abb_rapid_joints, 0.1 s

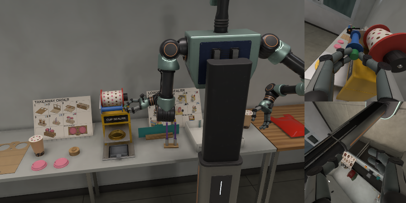R joints -40 52 116 88 -95 92, 98 -276 1032, -59 55 -58, -5 -75 -66, 63, tips 0 -41 145, 12 39 147, -12 40 147. L joints -14 5 99 -75 -93 -153, 321 492 1063, -6 98 -17, 93 11 35, 13, tips 0 15 145, 12 -15 146, -12 -16 146. Torso joints 931. Base. Camera -1133 352 1760, 91 -2 -42, -3 -100 -3
T_ROB_R: MoveAbsJ [-40.5,52.3,115.6,88.1,-95.3,92.3], vmax, fine, tool0;
T_ROB_R: g_MoveTo 63.0;
T_ROB_R: Set_thumb [0.0,-40.7,145.0];
T_ROB_R: Set_index [11.5,39.2,146.7];
T_ROB_R: Set_middle [-11.5,39.5,146.6];
T_ROB_L: MoveAbsJ [-14.0,4.8,98.6,-75.1,-93.0,-153.0], vmax, fine, tool0;
T_ROB_L: g_MoveTo 12.8;
T_ROB_L: Set_thumb [0.0,14.5,144.7];
T_ROB_L: Set_index [11.5,-14.6,146.0];
T_ROB_L: Set_middle [-11.5,-16.1,145.6];
Set_torso [930.8];
Set_base [0.0,0.0,0.0];

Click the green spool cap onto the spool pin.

T_ROB_R: MoveAbsJ [-40.5,52.4,115.6,88.1,-95.3,92.3], vmax, fine, tool0;
T_ROB_R: g_MoveTo 63.2;
T_ROB_R: Set_thumb [0.0,-40.9,145.1];
T_ROB_R: Set_index [11.5,40.0,146.6];
T_ROB_R: Set_middle [-11.5,40.4,146.6];
T_ROB_L: MoveAbsJ [-14.3,6.0,98.9,-74.0,-93.2,-153.0], vmax, fine, tool0;
T_ROB_L: g_MoveTo 0.0;
T_ROB_L: Set_thumb [0.0,-10.8,131.7];
T_ROB_L: Set_index [11.5,8.1,135.1];
T_ROB_L: Set_middle [-11.5,6.5,135.5];
Set_base [0.0,0.1,0.0];
